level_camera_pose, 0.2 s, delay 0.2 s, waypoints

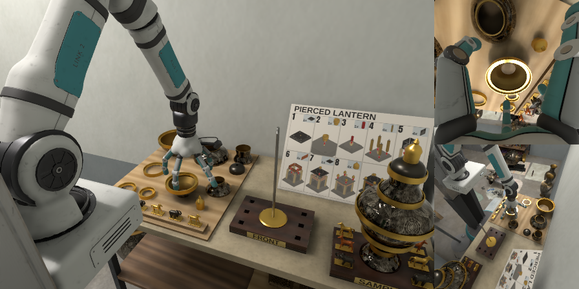R -121 547 809, -5 100 2, -88 -3 -48, 140, tips 0 -77 147, 113 -37 129, 46 63 147, -46 63 147, -113 -37 129. Base. Camera 641, -2 48 88, 100 5 0
R470637452495600502412497452140t500500500i500500500m500500500r500500500l500500500 B500500500

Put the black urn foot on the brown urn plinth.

R490634453483598505402483493103t500514500i499501501m488484500r513483500
